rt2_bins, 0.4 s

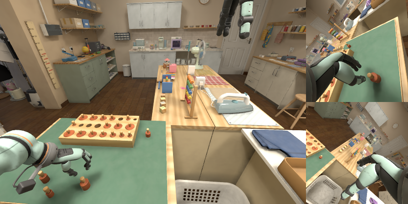R 463 -98 508, 0 0 -100, 100 0 0, 81, tips 13 -10 103, 18 89 104, 3 90 105. L 400 302 101, 1 1 -100, -78 62 0, 24, tips 12 -22 105, 20 -58 106, 6 -58 105. Base. Head 7 20. Camera 177 13 514, 86 12 -50, 13 -99 -2

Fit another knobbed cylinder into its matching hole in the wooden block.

0 128 128 128 128 128 128 0 128 128 128 128 128 128 128 128 128 120 127 120 128 128 127 178 128 128 128 128 128 128 128 128 128 128 128 128 128 128
